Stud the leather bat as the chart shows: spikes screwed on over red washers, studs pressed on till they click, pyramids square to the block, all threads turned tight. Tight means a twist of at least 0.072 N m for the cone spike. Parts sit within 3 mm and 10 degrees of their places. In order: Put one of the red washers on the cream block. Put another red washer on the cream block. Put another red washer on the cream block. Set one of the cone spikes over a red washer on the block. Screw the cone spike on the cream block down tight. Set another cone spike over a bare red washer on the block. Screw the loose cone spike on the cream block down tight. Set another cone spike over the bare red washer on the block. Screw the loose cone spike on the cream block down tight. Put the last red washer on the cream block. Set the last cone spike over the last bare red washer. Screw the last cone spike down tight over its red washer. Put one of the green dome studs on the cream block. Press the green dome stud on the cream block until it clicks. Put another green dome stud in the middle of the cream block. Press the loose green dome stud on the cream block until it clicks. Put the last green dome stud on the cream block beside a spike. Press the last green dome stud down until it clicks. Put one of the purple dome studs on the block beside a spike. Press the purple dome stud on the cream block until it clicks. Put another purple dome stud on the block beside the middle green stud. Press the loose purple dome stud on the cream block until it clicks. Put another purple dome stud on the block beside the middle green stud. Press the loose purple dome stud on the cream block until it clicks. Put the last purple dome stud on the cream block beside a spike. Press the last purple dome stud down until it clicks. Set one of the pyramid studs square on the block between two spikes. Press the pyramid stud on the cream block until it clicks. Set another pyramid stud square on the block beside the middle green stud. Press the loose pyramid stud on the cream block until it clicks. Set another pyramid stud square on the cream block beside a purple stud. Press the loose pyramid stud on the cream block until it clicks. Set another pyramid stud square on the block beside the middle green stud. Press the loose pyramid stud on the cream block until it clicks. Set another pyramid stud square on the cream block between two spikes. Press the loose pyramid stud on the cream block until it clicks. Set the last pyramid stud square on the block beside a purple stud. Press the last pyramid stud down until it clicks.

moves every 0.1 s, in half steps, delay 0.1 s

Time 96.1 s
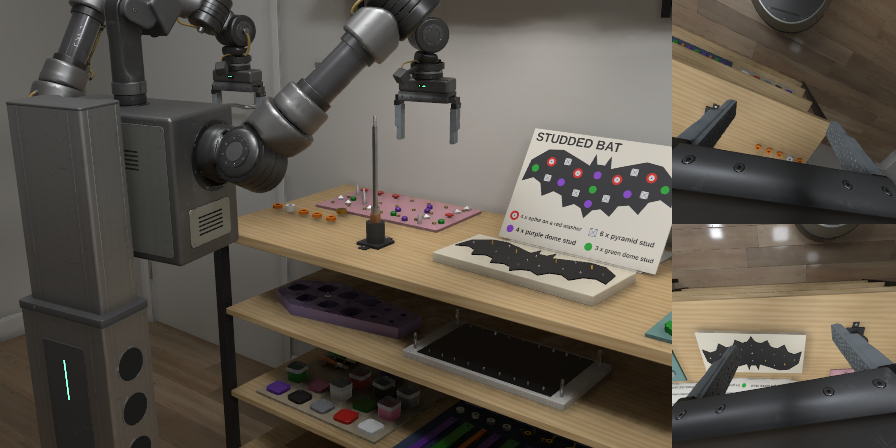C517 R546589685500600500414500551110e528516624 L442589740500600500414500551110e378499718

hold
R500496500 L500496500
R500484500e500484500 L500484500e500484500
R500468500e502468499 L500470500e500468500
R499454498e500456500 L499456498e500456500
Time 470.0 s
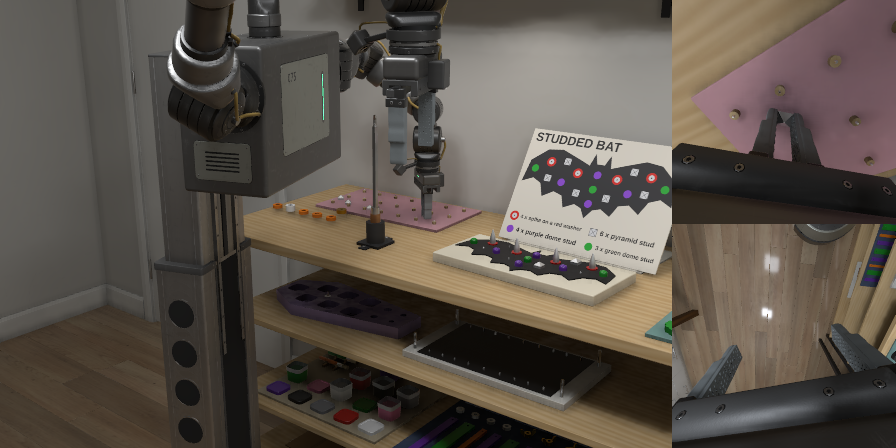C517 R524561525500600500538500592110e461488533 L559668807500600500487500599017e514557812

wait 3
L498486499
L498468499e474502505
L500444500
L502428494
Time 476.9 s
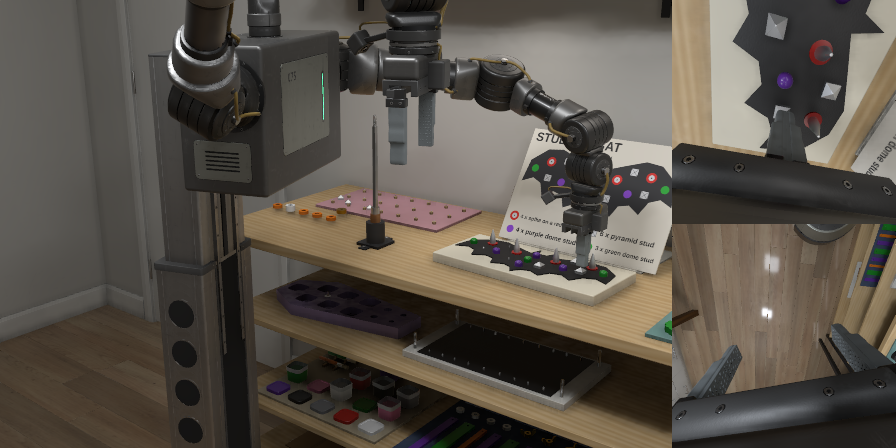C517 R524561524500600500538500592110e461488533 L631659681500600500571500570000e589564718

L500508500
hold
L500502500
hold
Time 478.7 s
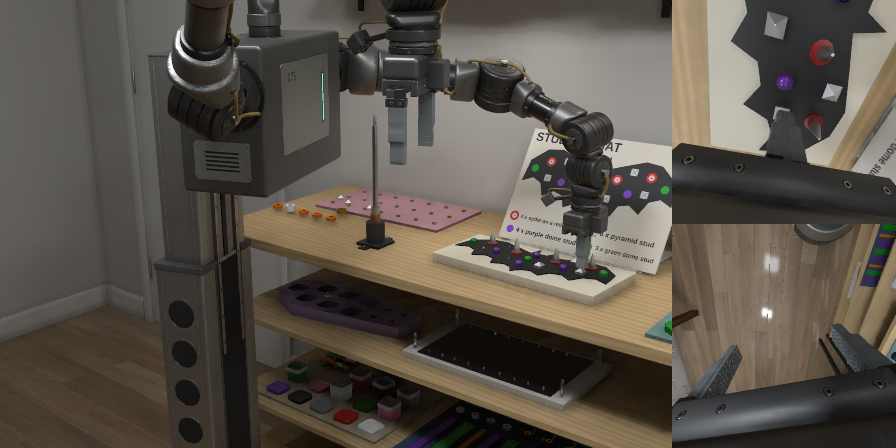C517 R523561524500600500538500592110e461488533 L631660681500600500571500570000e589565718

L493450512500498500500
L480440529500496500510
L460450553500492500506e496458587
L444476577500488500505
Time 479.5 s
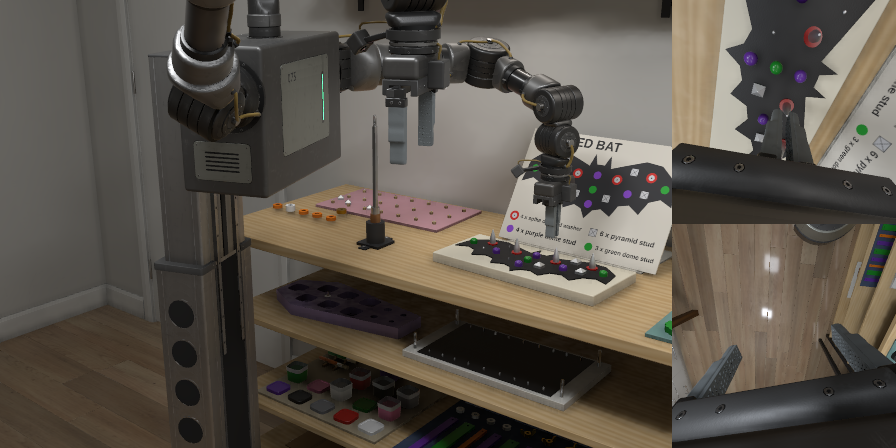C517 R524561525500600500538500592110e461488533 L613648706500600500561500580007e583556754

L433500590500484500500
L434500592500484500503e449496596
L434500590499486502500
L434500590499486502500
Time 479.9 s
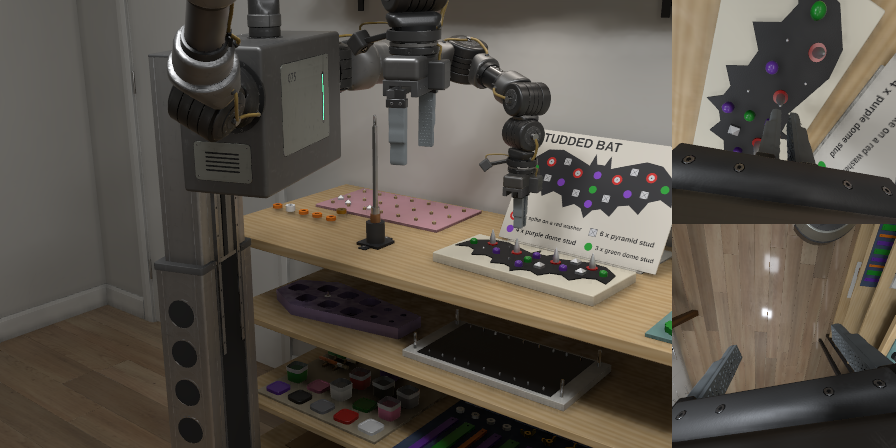C517 R523561524500600500538500592110e461488534 L601648723501600500552500585009e572556774

L434500590500486500500
L435500588502486501504
L434502590501486503500
L435502588499486502500
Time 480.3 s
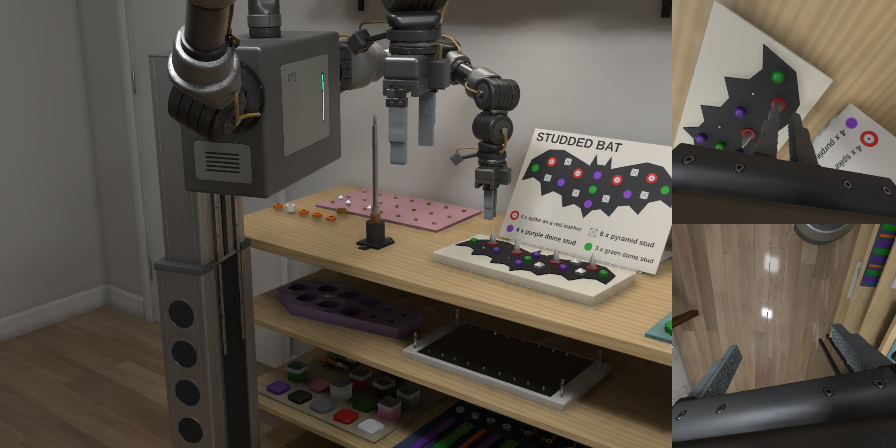C517 R524561524500600500538500592110e461488534 L585648744500600500542500591013e556557792

L435500588500486500500
L435500588500484500503
L435500588500484500500
L435500588500486500500
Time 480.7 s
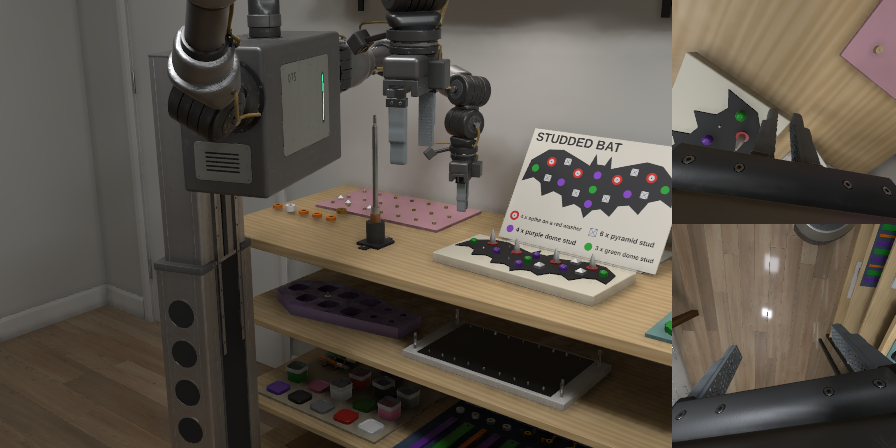C517 R524561525500600500538500592110e461488534 L573648761500600500533500594016e535557806

L435500588502486501500e390502539
L435500588501486503504e394494534
L435500588499486502500e398480524
Re500498496 L434500590500484500500e401468517
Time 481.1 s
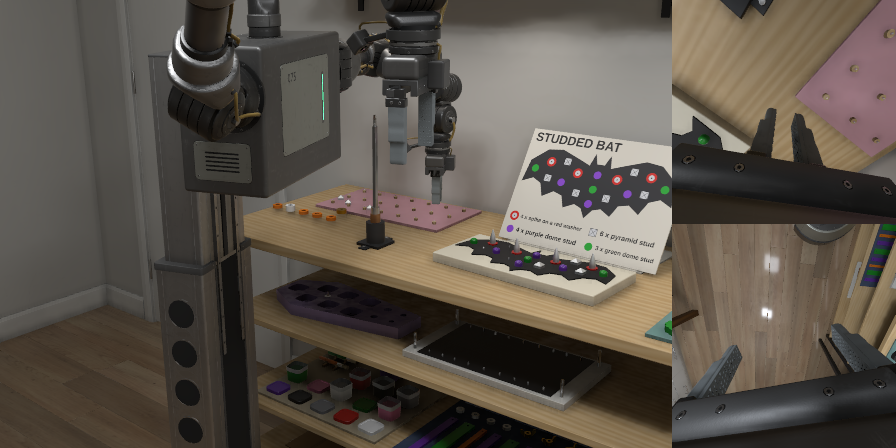C517 R523561525500600500538500592110e461488533 L559648780500600500523500597020e512555813

L434500590501484498500
L434498590502486501503
L434498590500486500500
L435500588500486500500e420486496
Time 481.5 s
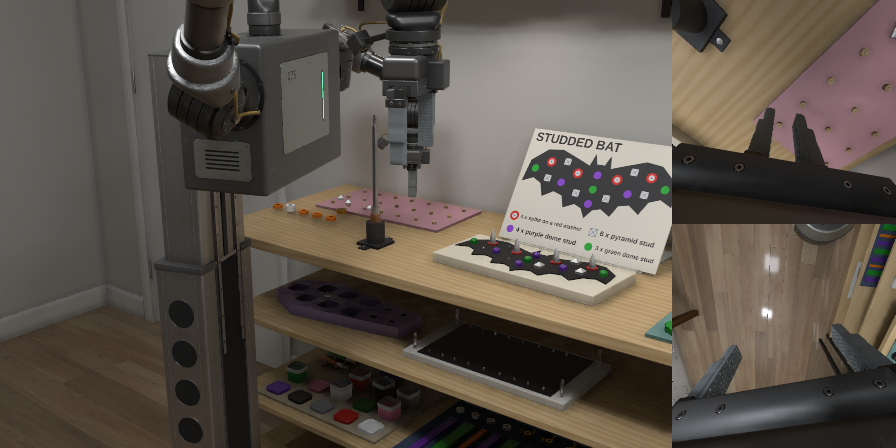C517 R523561524500600500538500592110e461488533 L543648801500600500511501599023e492549814

L435502588500486500500e425492494
L437500589502484501504e436496492
L437500589502484501500
L438506585500486500500
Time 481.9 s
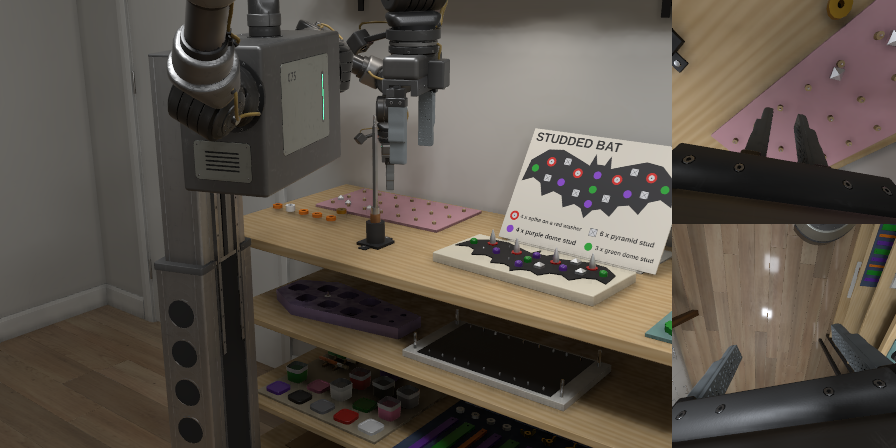C517 R523561525500600500538500592110e461488533 L531648818500600500501500600027e478548813

L449526570500490500500
L463544550502492501500
L481544527
L494534510
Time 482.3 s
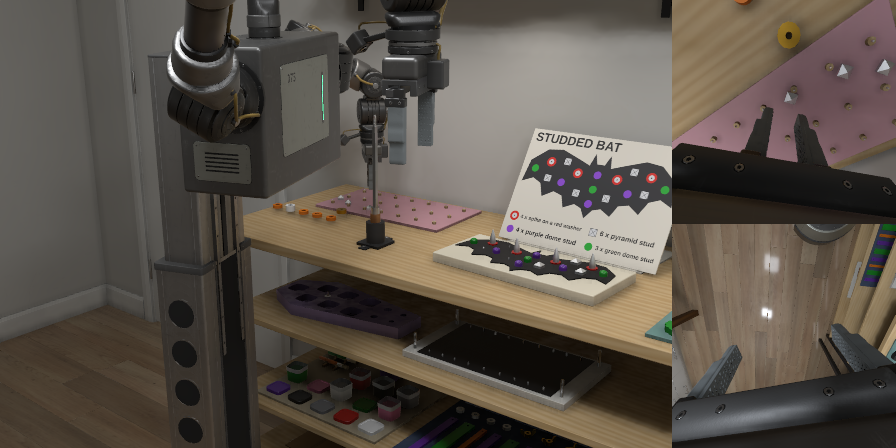C517 R523561525500600500538500592110e461488533 L521655832499600500494500600027e476551812

L500518500
L501506498501500498500
hold
hold
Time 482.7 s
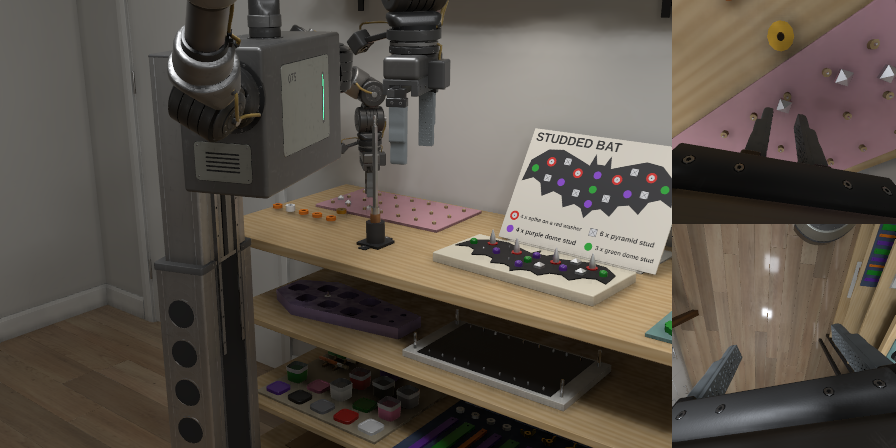C517 R524561524500600500538500592110e461488533 L521658832500600500493500600027e476552813

L500506500500504500500
L502516501500510500500
L502526501500514500500
L502532501500514500500
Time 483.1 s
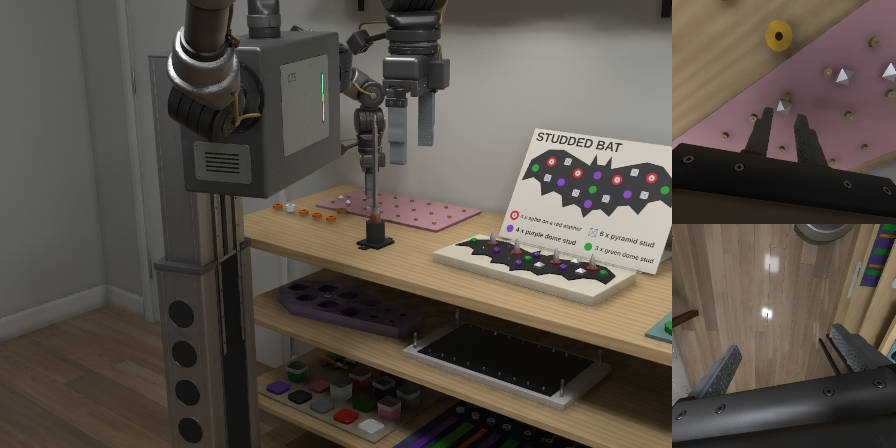C517 R524561525500600500538500592110e461488533 L521661832500600500500500600027e477553813

L500532500
L500528500
L500520500
L500512500
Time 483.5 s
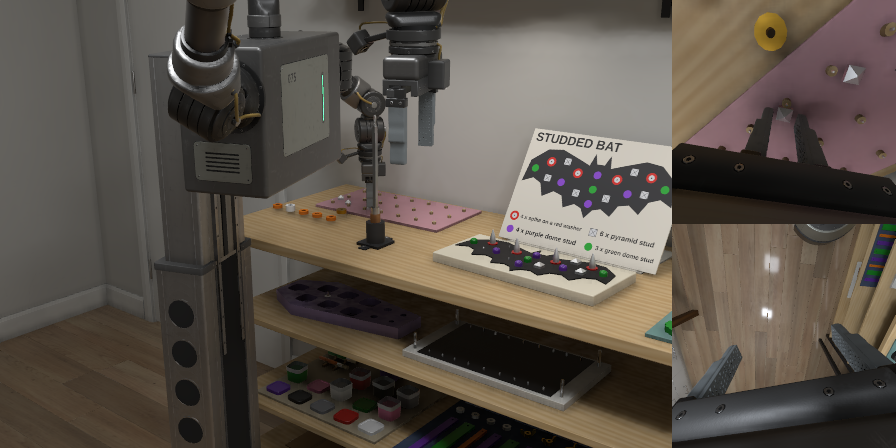C517 R524561525500600500538500592110e461488533 L522667832500600500503500600027e479557813

L500506500
hold
hold
L498500499500500500473
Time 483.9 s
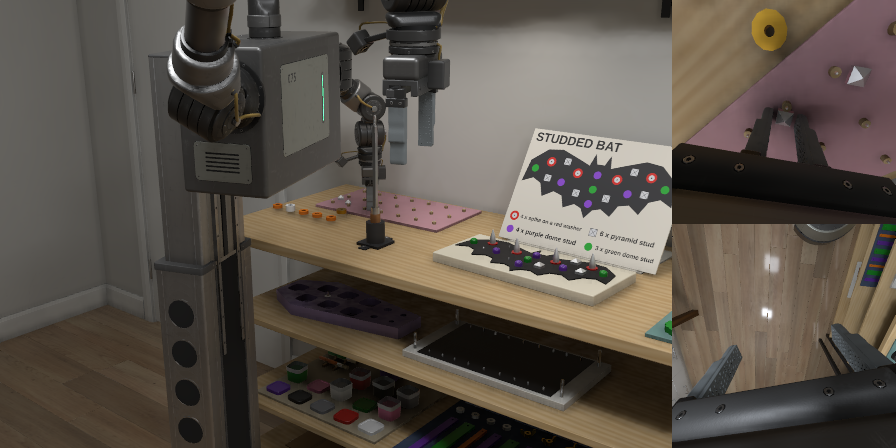C517 R524561525500600500538500592110e461488533 L522668832500600500503500600027e479557813

hold
hold
hold
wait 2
L500484500
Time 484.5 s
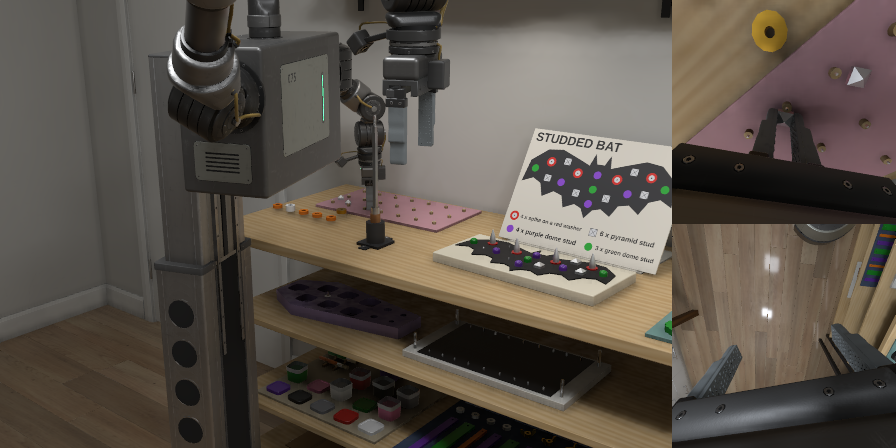C517 R524561525500600500538500592110e461488533 L521668832500600500503500600017e479557813

L500468500e489484500
Re500498500 L501444498e484470498
L505426493500502500500e483460495
L519424473499506502500
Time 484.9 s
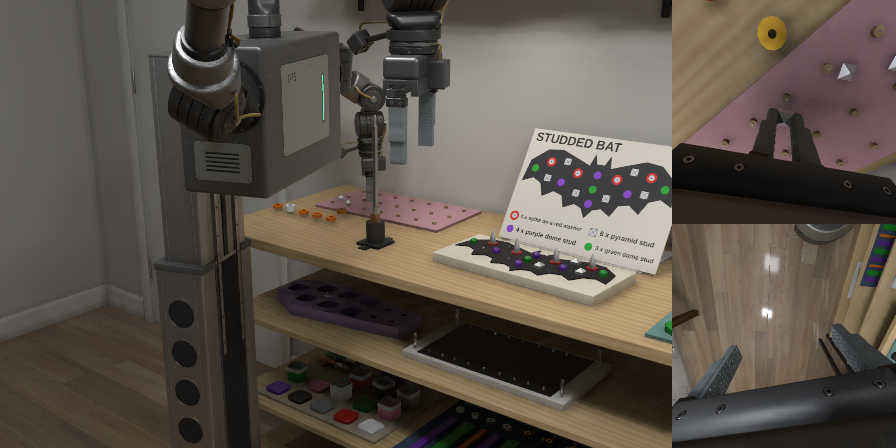C517 R524561525500600500538500592110e461488533 L522657832500600500503500600017e476551813

L538436448499510502500
L555462425500514500500
L564488413500516500500
L566500410498516499500
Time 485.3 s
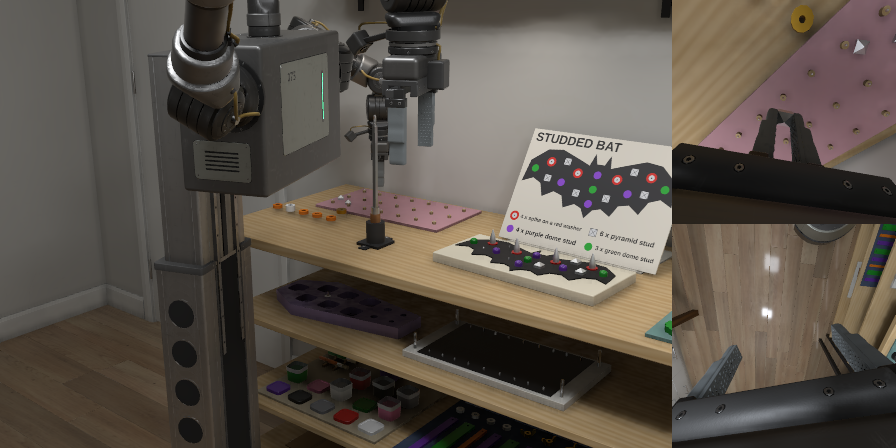C517 R523561524500600500538500592110e461488533 L534648815500600501514499599017e481547813

L566500410497516501500e564514508
L566500408498516499500e573516505
L566500408500518500500e583516502
L566500408500518500500e589518498
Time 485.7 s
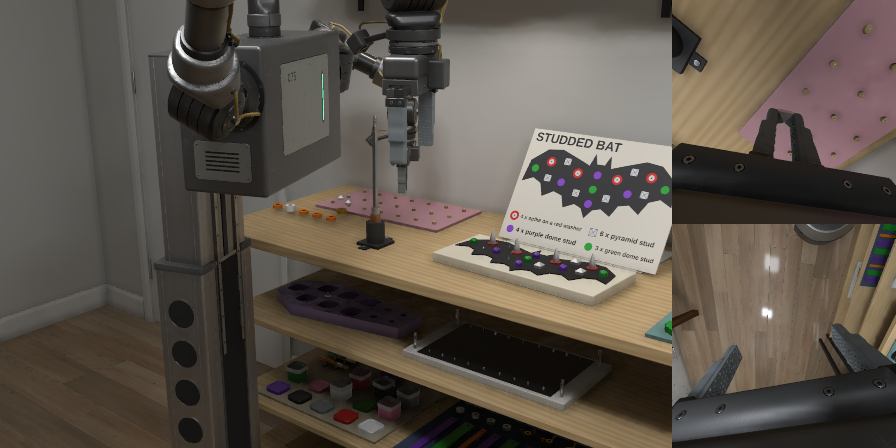C517 R523561525500600500538500592110e461488533 L548648796500600500526500597017e496549814

L566500408500516500500
L562500408500516500500
L562500408498516499500
L560500408497518501500
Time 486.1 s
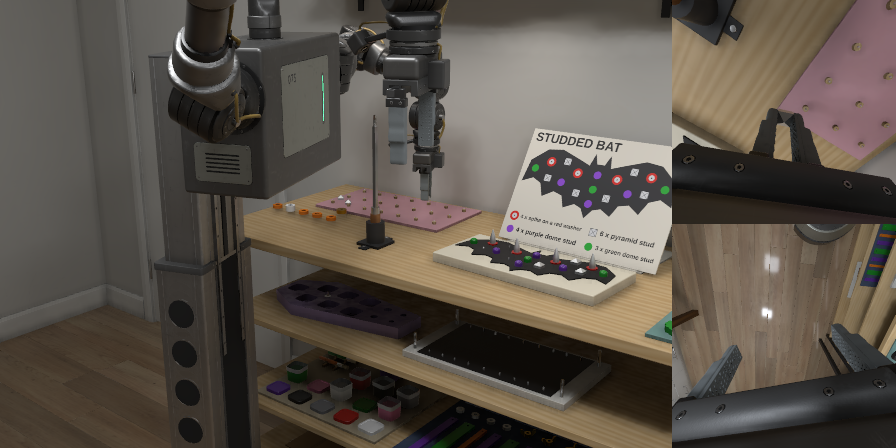C517 R524561525500600500538500592110e461488534 L560648779500600500536500593017e516553812

L560500403499518502500
L557500404500516500500
L556500402500516500500
L553498403500516500500e604514444
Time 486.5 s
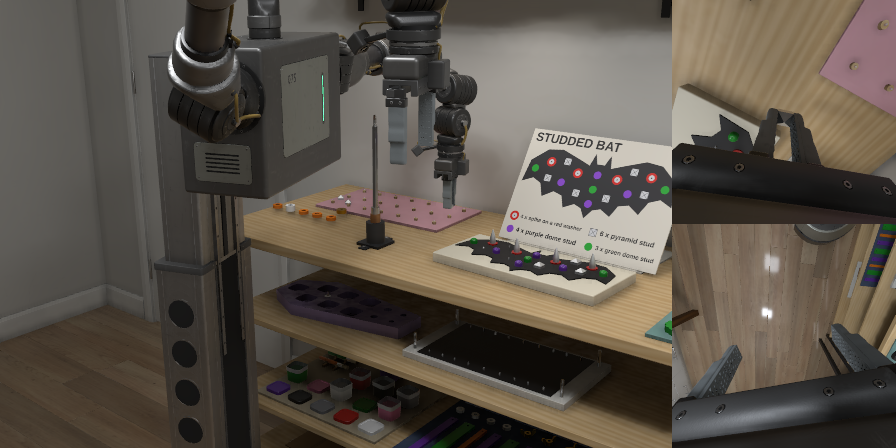C517 R524561525500600500538500592110e461488534 L573648756499600500549500587017e539557804

L550498401500516500500e600512436
L548500401499516497500e594506431
L546500400499516497500
L547498398500518500500e589496415
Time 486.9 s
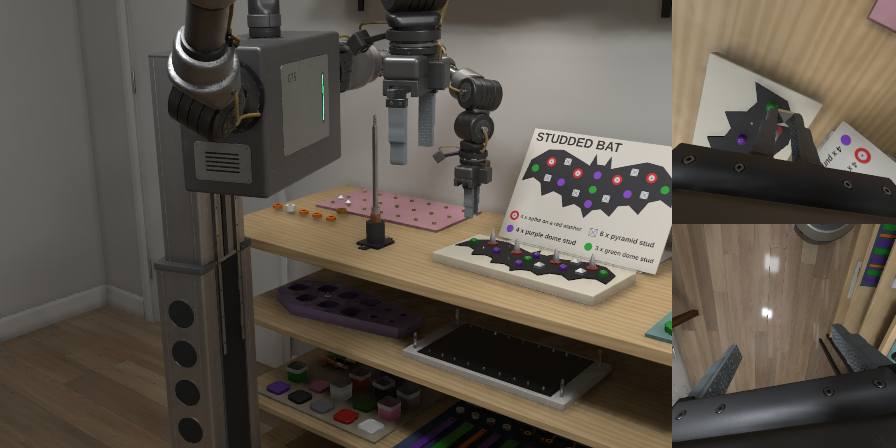C517 R524561525500600500538500592110e461488533 L583648735500600500559500581017e559559789

L545500397500518500500e586486407
L545500397500516500500e575482407
L541502400500516500500e568486402
L536512413500514500500e555488410
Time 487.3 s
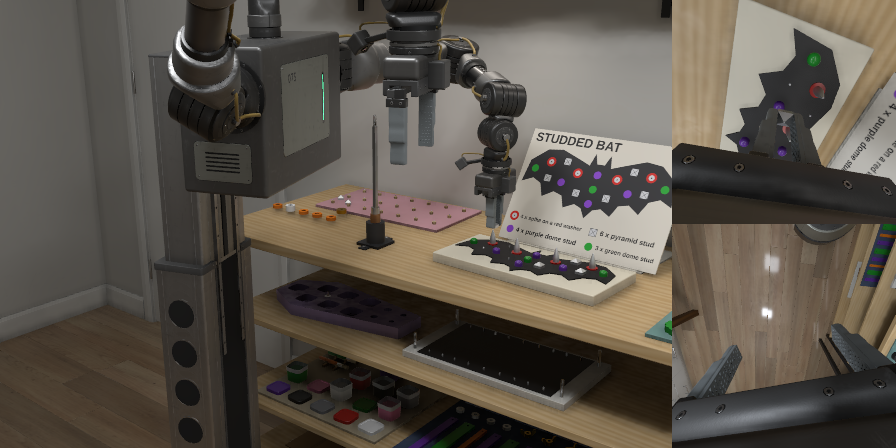C517 R524561524500600500538500592110e461488534 L592649716499600500567500574017e576556769

L529526432498510499500
L518532460498506499500
L506532485
L500518500
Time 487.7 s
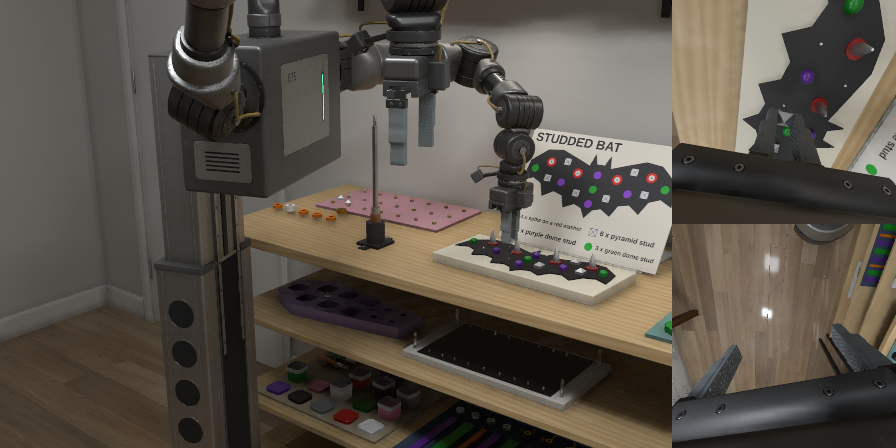C517 R524561524500600500538500592110e461488533 L596654706499600500571500570017e581558758

hold
hold
hold
L501508498
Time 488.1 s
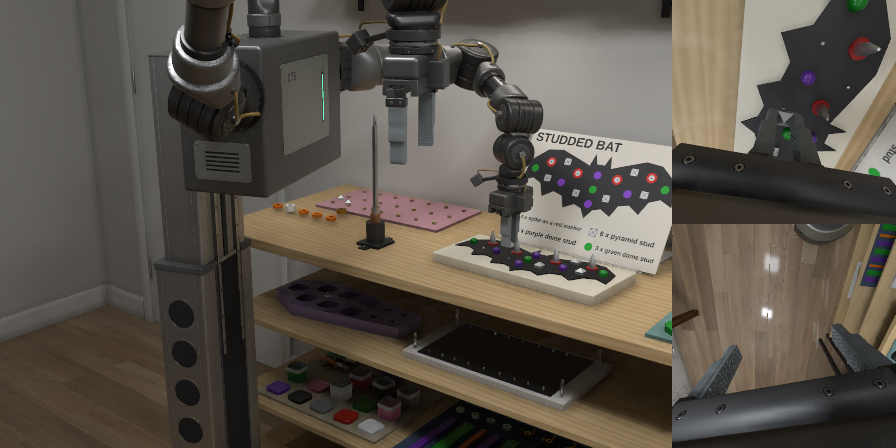C517 R523561524500600500538500592110e461488533 L596655706500600500571500571017e581559758

L501520498
L501528498
L500530500
L500524500
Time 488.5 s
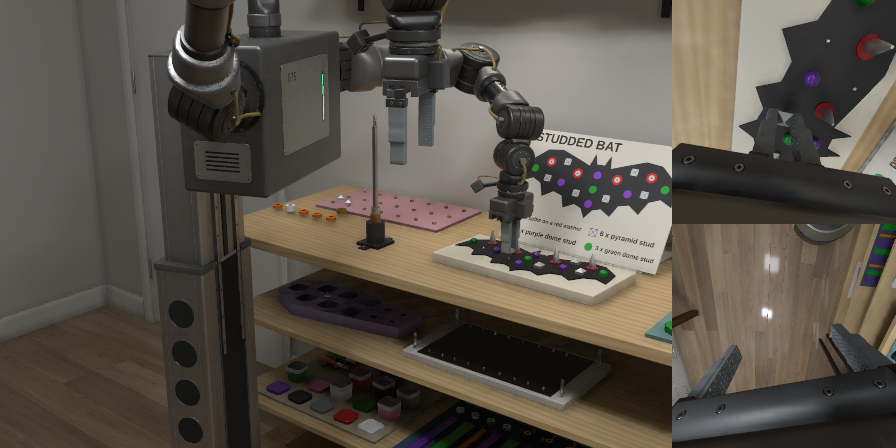C517 R524561525500600500538500592110e461488533 L596661706499600500571501570017e582562757

L500516500
L500510500
L500508500
L500506500
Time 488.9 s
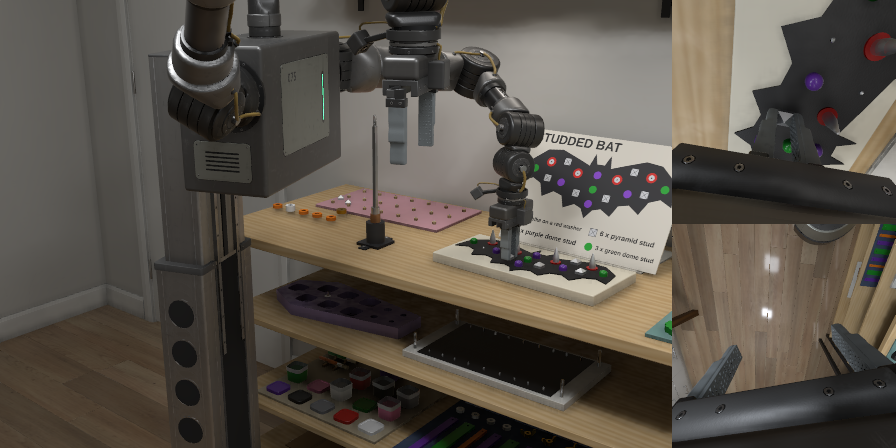C517 R523561525500600500538500592110e461488533 L596663706500600500571500571017e582563756

hold
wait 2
L500504500500500500510
L500504500500500500507
hold
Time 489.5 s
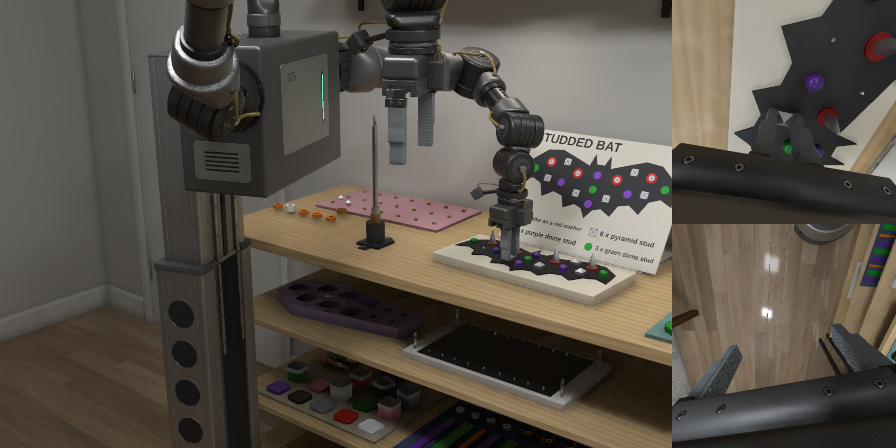C517 R523561525500600500538500592110e461488533 L596663706500600500571500570024e582564756

L500502500
L500492500
L498480499
L500476500
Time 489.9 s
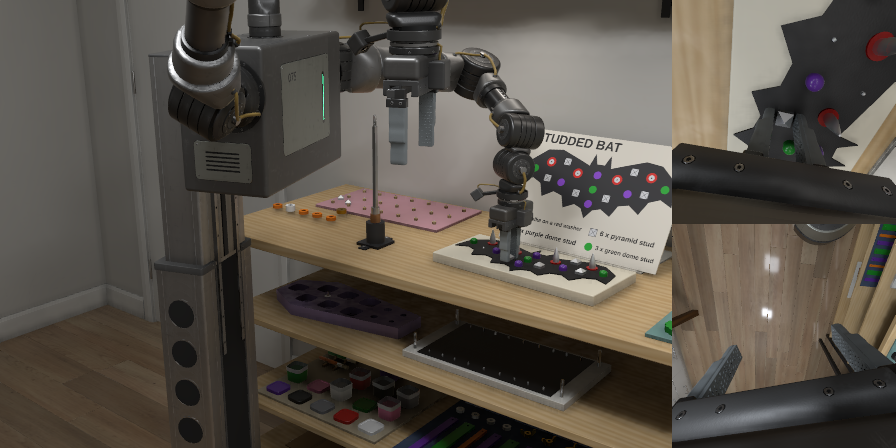C517 R524561524500600500538500592110e461488533 L596662706500600500571500570024e582563757

L502482505
L504490506
hold
hold
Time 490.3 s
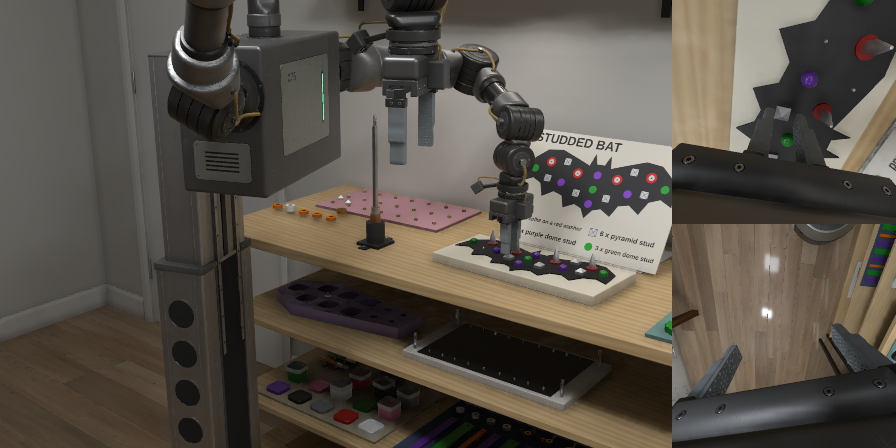C517 R524561525500600500538500592110e461488533 L597659707500600500571500571024e581561758

L500500500500500500476
hold
hold
hold
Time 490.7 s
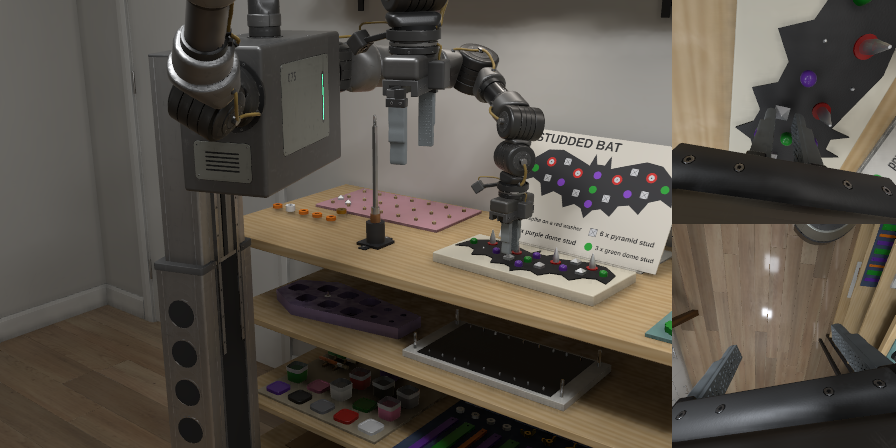C517 R524561524500600500538500592110e461488533 L597659707500600500571500571000e581561758

hold
hold
hold
L500504500
L500508500
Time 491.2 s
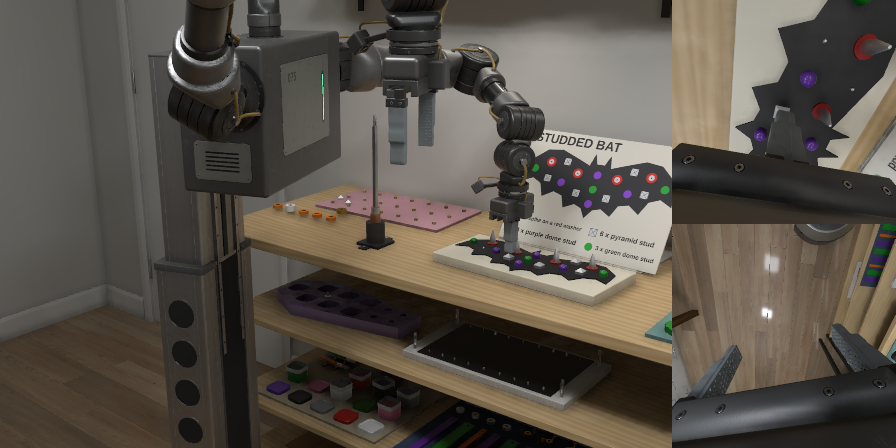C517 R524561524500600500538500592110e461488533 L597660707500600500571500571000e581562758

L500508500
hold
hold
hold
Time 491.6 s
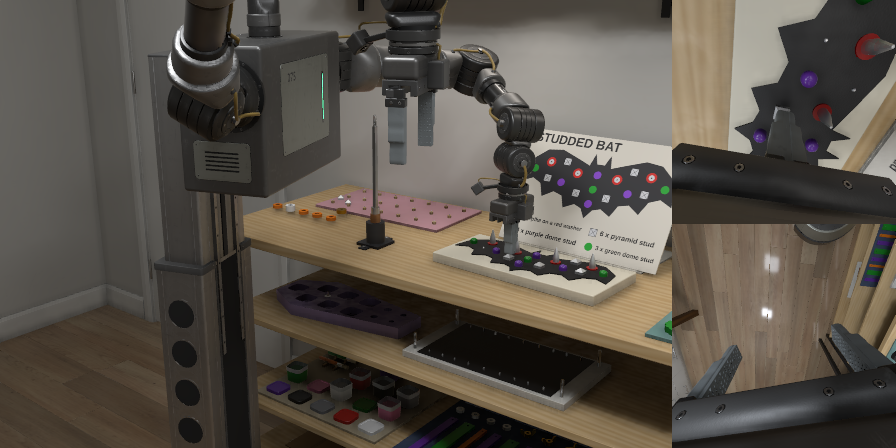C517 R523561524500600500538500592110e461488533 L597660707500600500571500571000e581562757

L500508500
L500512500
L500516500
L500518500
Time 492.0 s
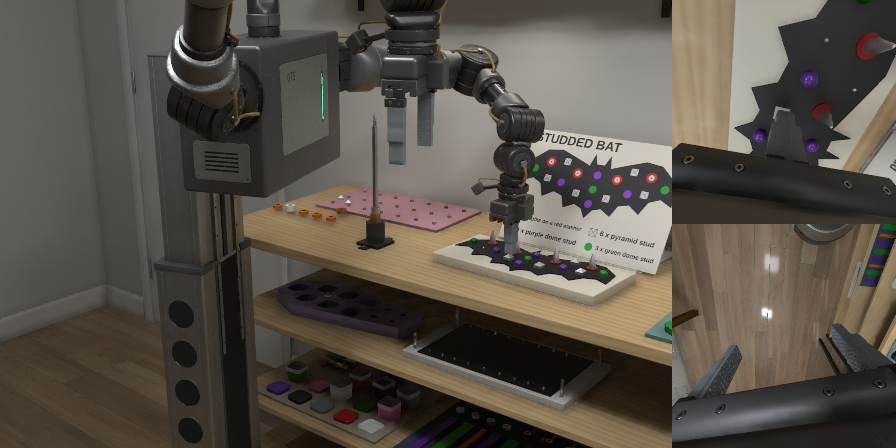C517 R523561524500600500538500592110e461488533 L597660707500600500571500571000e581562757

L500518500
L500516500
L500510500
L500504500
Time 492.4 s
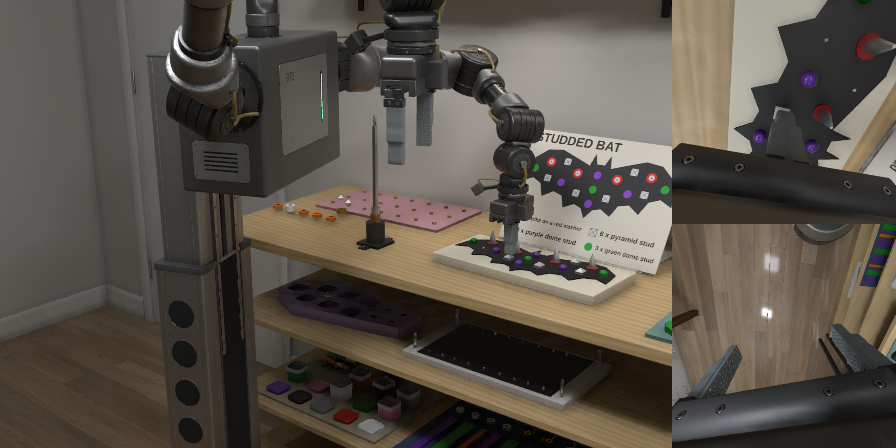C517 R523561524500600500538500592110e461488533 L597660707500600500571500571000e581562757

hold
hold
hold
L500490500e503484499
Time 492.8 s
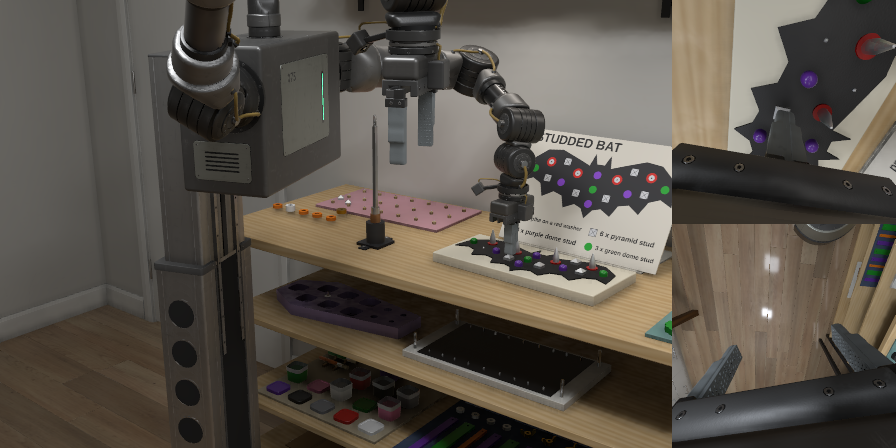C517 R523561524500600500538500592110e461488533 L597660707500600500571500571000e581562757

L499474502e501476503
L496452511500502500500
L485440526500504500510
L473452558500506500506
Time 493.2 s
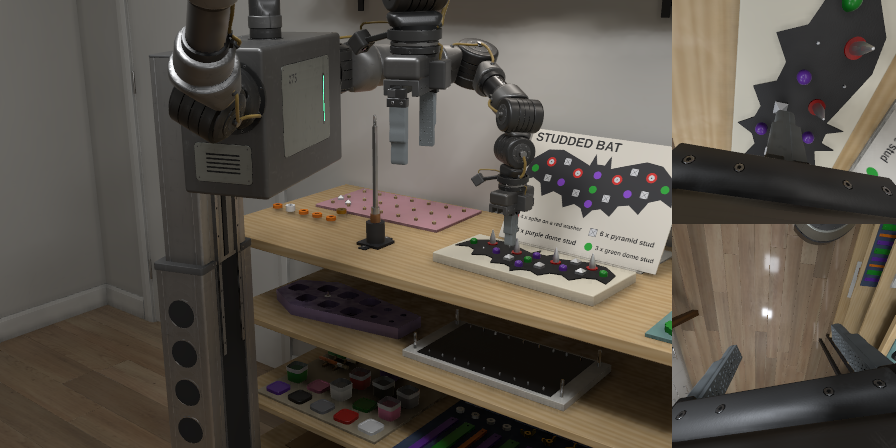C517 R524561524500600500538500592110e461488534 L595650710500600500572500569000e580556761

L463472584500510500507
L458490597500512500500
L457498599500512500504
L457502599500512500500
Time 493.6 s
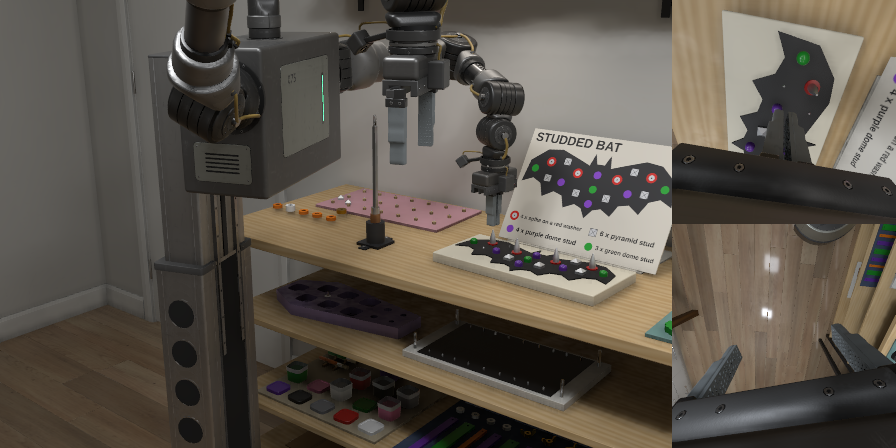C517 R524561525500600500538500592110e461488534 L587648728500600500577500564006e568555780

L456500596500512500503
L453500598502512501500
L451500597502512501500
L449500596499512502500
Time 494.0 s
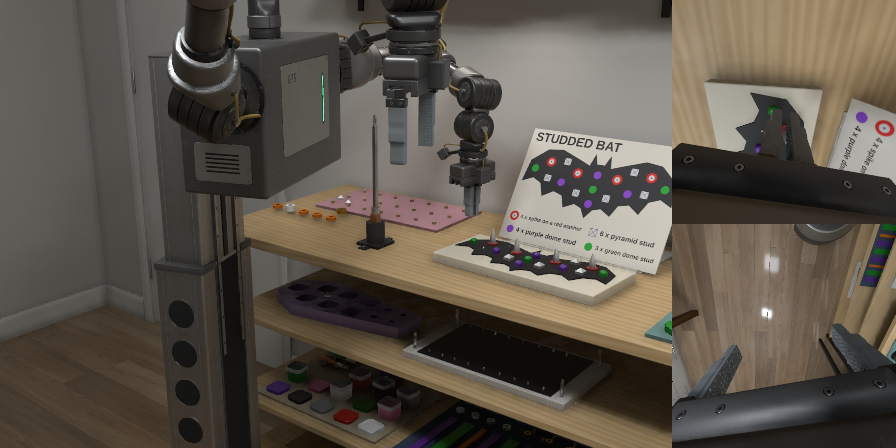C517 R524561524500600500538500592110e461488534 L577648749500600500583500556008e549556797

L448500594500512500504
L446500595500512500500
L443500591502512501500
L441502589502512501500
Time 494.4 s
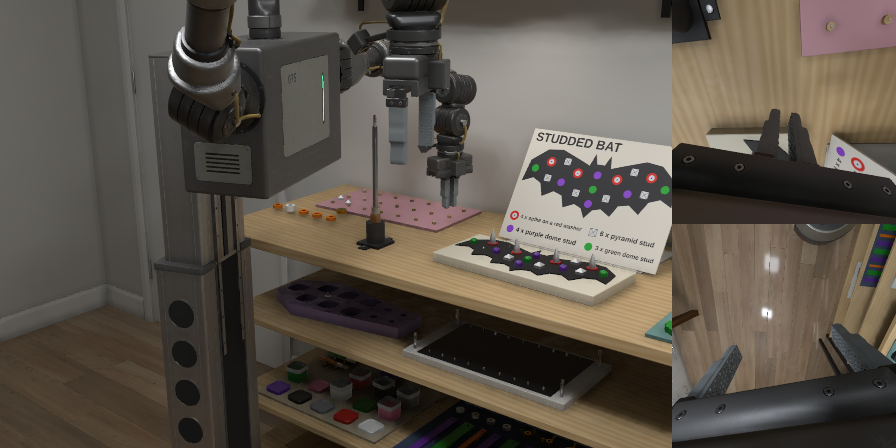C517 R523561525500600500538500592110e461488534 L564648771500600500588500548012e527558809

L440502588500512500504e398484531
Re499498497 L440500588500512500500e403464522
L440498588500512500500
L438498587500512500500
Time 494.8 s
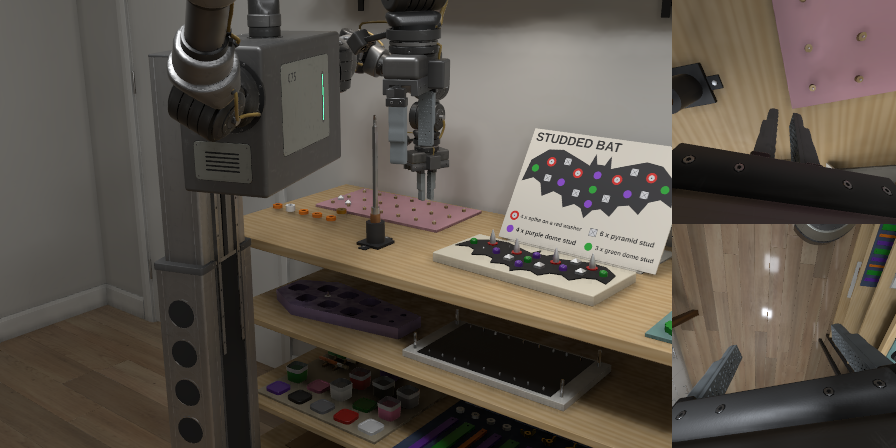C517 R524561525500600500538500592110e461488533 L551648790500600499592501540016e506552814

L436500587501512498504
L434500586502512501500
L435500584502512501500e422484497
L434500586500512500500e428490493
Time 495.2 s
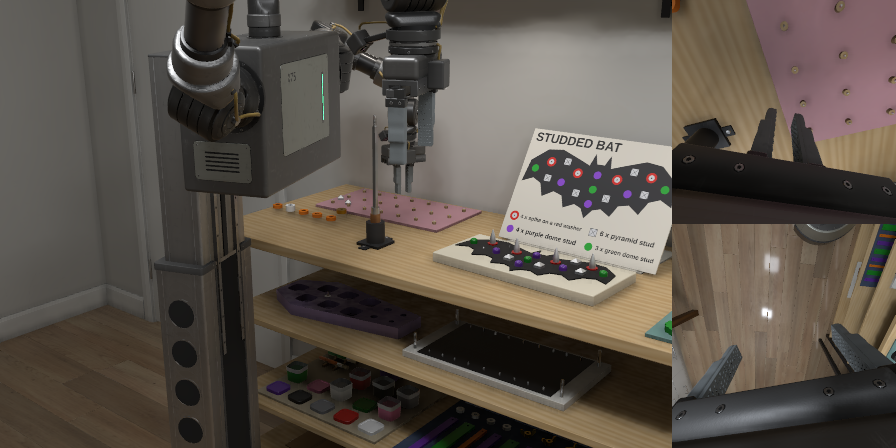C517 R524561525500600500538500592110e461488533 L537648808500600500595500531020e488548814

L433500583500512500504e435488491
L433500583500512500500e443486491
L433500583500512500500e454486491
L433500583500512500500e459486490
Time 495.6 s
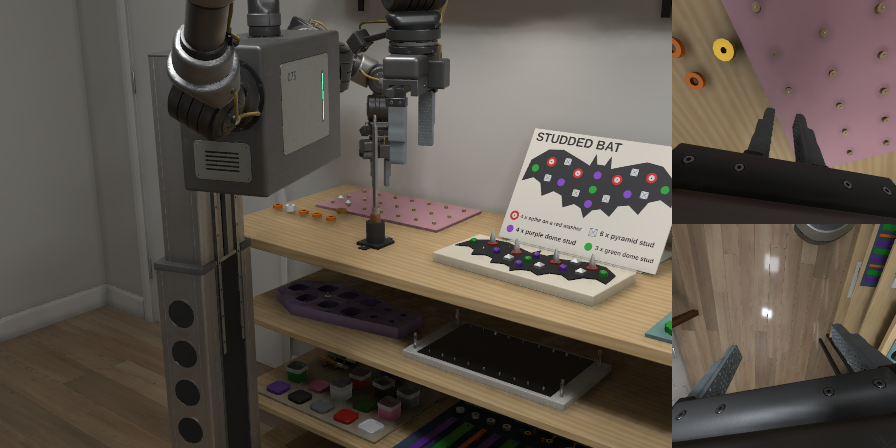C517 R523561525500600500538500592110e461488533 L525648824500600499597501524024e475546812

L434500586503512499503e467490491
L435502584502512501500
L436508582502510501500
L450526562500508500500
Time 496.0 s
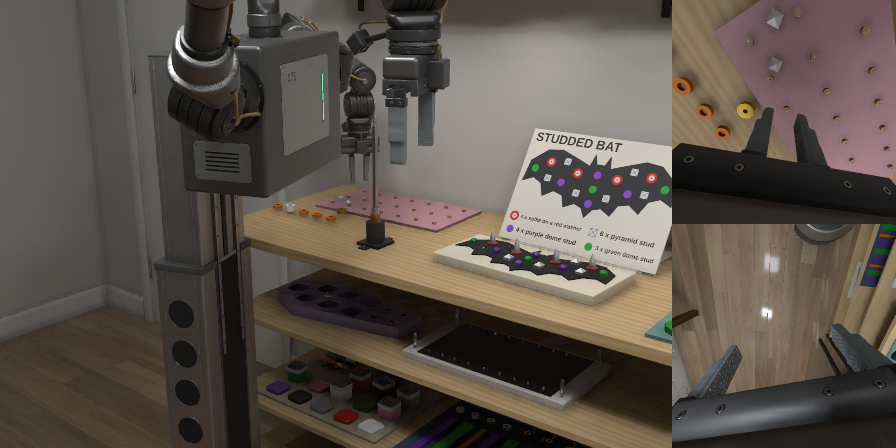C517 R523561525500600500538500592110e461488533 L509649843500600500599500515027e471544811

L466542543500506500500
L482544523
L494534509
L499518502
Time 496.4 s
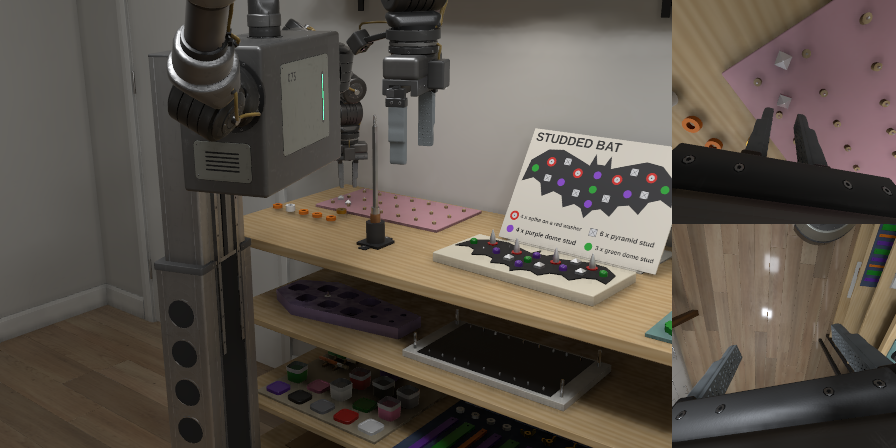C517 R524561525500600500538500592110e461488533 L506658848500600499599500513027e473550812

hold
hold
hold
L500506500500506500500
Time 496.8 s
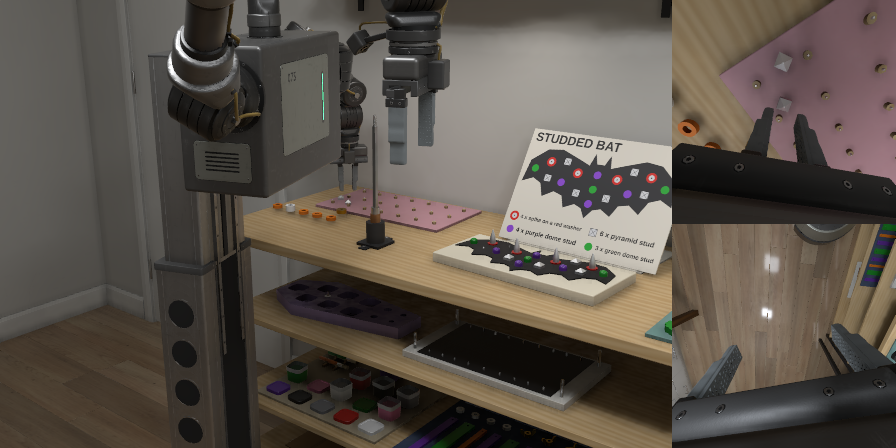C517 R523561524500600500538500592110e461488533 L506658848500600500599500513027e473550812

L500516500500510500500
L501526498500512500500
L498532499500512500500
L500532500500508500500
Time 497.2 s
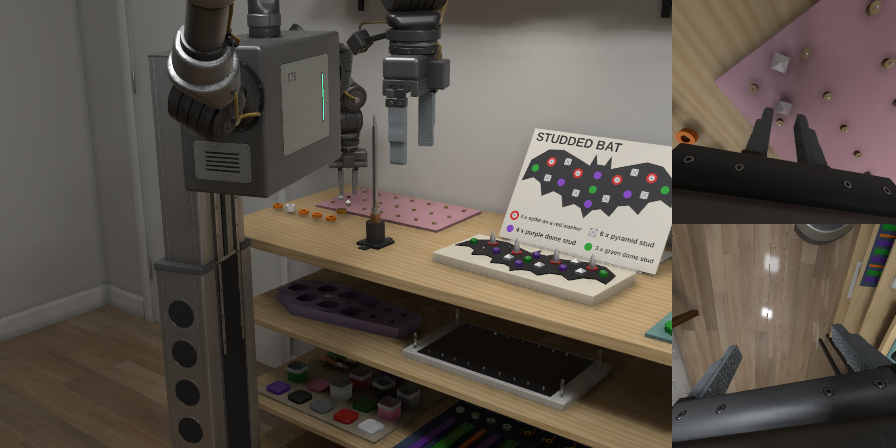C517 R524561525500600500538500592110e461488533 L506663848500600500600500504027e475553812

L500526500
L500520500
L498514499
hold
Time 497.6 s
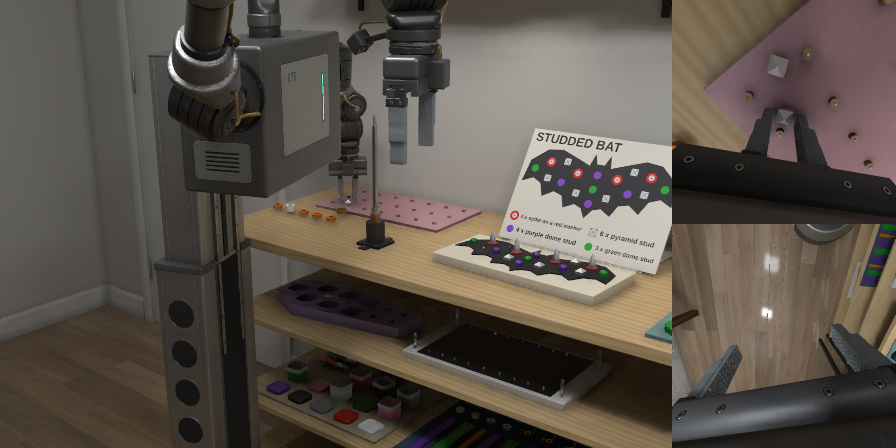C517 R524561525500600500538500592110e461488533 L506668848500600499600500503027e476556813

L500502500
L500500500501500498473
hold
hold
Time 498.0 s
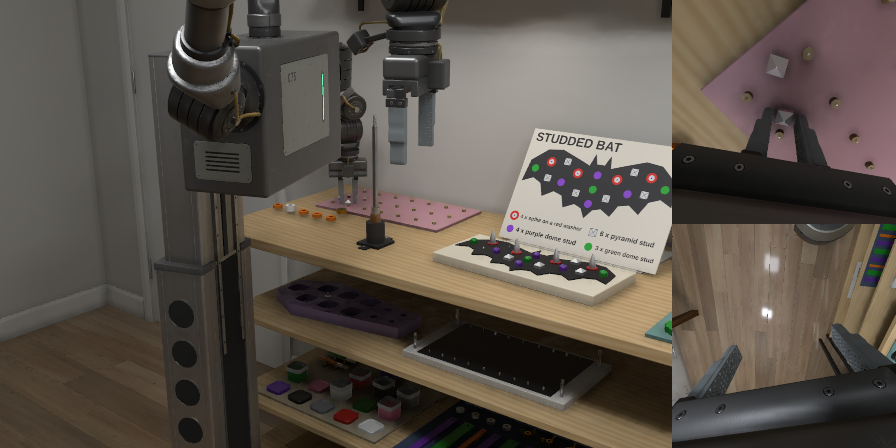C517 R524561525500600500538500592110e461488533 L506668848500600500600500503017e476556812

hold
hold
hold
L500486500
L500470500e489482500
